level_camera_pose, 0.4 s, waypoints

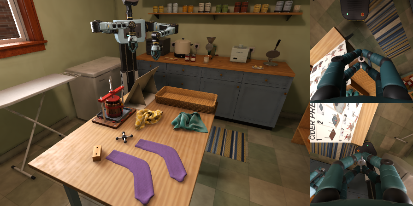R -204 323 1675, 0 100 0, -100 0 6, 0, tips 18 -5 130, 19 7 130, -19 6 131, -19 -7 130. L 7 423 1777, -1 100 -1, 88 2 47, 0, tips 18 7 130, 19 -5 131, -19 -7 130, -19 6 130. Base. Camera 725, 0 47 88, 100 0 0
R449581669500600500400500506000t500500500i500500500m500500500r500500500 L502606694499600499588502547000t500500500i500500500m500500500r500500500 B500500500

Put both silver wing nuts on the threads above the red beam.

R448582666500600501400500507000t499529480i501455450m501453444r501546449 L501606692499600499588501547000t500469479i500546448m500545447r500455449 B506401641
